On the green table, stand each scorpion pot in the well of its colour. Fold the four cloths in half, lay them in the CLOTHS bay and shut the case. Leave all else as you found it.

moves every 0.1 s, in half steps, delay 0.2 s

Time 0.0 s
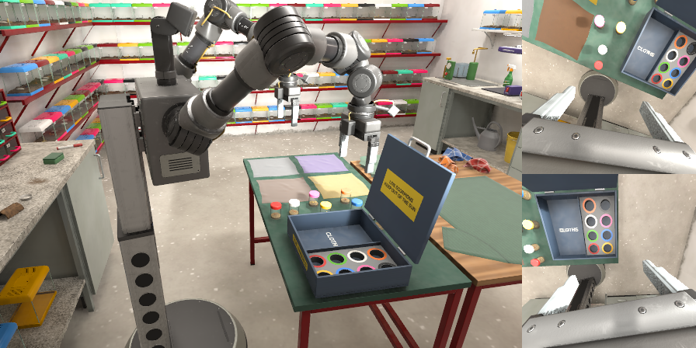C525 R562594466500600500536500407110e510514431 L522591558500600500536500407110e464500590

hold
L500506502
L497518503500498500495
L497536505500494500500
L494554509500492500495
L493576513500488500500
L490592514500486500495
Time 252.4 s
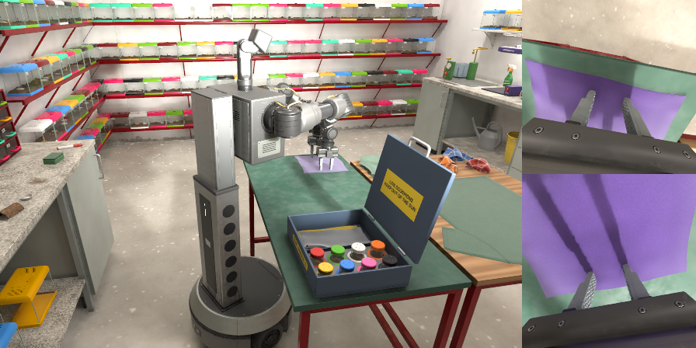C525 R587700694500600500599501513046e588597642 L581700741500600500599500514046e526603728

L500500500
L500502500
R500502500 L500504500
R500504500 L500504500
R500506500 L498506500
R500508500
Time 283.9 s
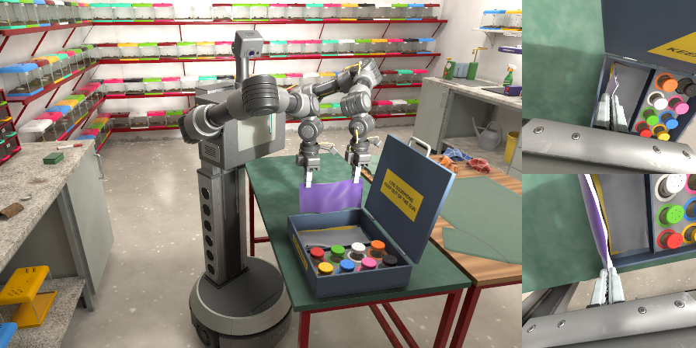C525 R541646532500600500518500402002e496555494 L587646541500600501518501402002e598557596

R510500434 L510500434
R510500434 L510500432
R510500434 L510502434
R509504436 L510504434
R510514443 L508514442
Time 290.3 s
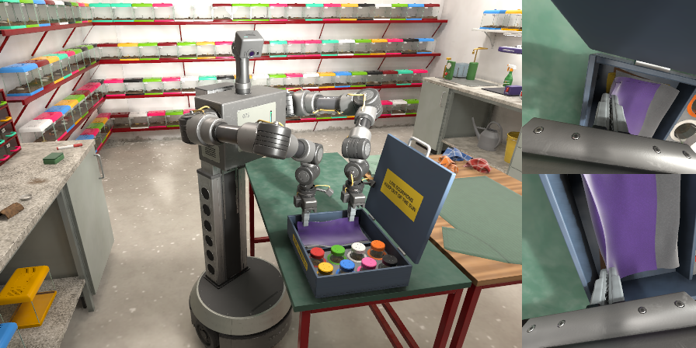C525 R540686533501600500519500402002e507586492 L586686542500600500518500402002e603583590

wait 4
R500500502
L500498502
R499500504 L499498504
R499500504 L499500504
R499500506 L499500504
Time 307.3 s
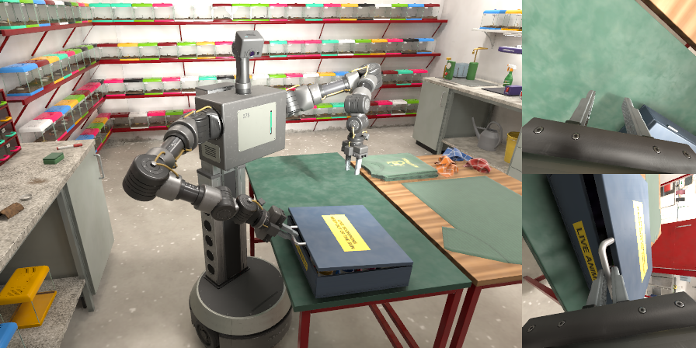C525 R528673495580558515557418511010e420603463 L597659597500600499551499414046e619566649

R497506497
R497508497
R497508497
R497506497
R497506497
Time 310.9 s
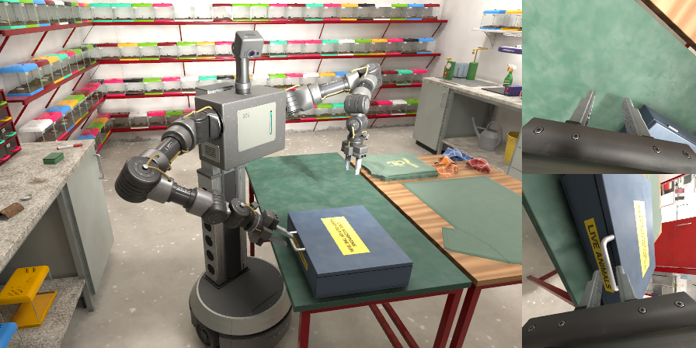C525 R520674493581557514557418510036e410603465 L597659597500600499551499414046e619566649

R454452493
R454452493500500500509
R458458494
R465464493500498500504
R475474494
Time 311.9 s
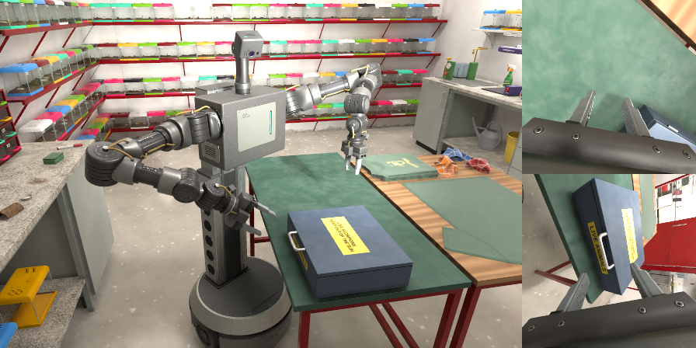C525 R504658490581557515556418510070e388597474 L597659597500600499551499414046e619566649

hold
hold
hold
hold
hold
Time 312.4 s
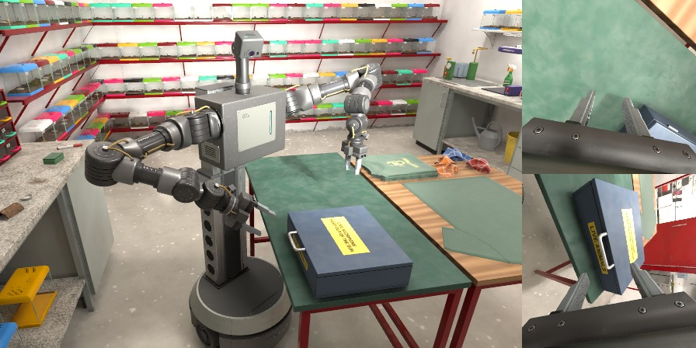C525 R504658490581557515556418510070e388597474 L597659597500600499551499414046e619566649

hold
hold
hold
hold
hold
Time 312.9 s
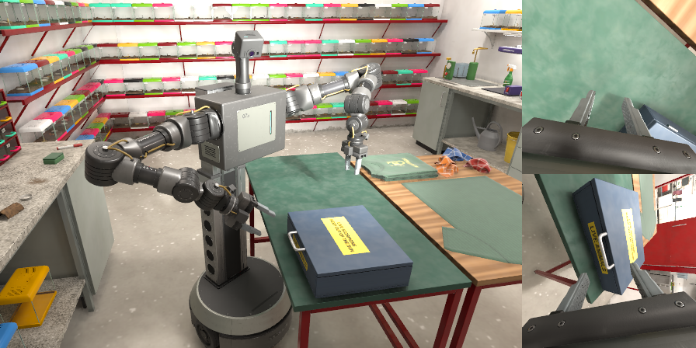C525 R504658490581557515556418510070e388597474 L597659597500600499551499414046e619566649

done
